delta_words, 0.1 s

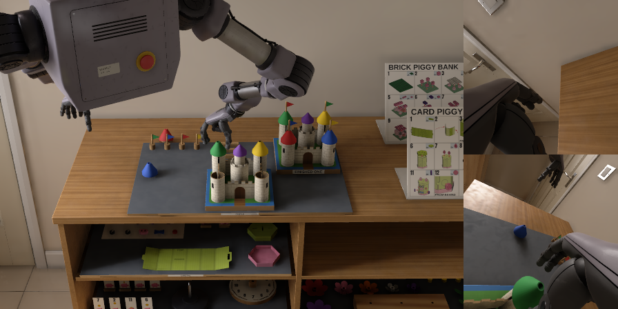R -59 1093 1881, -1 100 -1, -87 -1 50, 66, tips 15 6 124, 24 86 125, 5 87 125, -11 40 65, -27 38 58. L -520 1067 1990, 0 100 0, 51 0 -86, 96, tips 15 12 123, 26 -105 124, 5 -106 125, -16 -106 122, -40 -102 103. Base. Camera 1251, 0 52 86, 100 1 0

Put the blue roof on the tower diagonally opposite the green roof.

R left 40 up 24 away 7 tipaway 0 open 1t500500500i500500500m500500500r500500501l500500501 L left 1 tipaway 0 B500500500
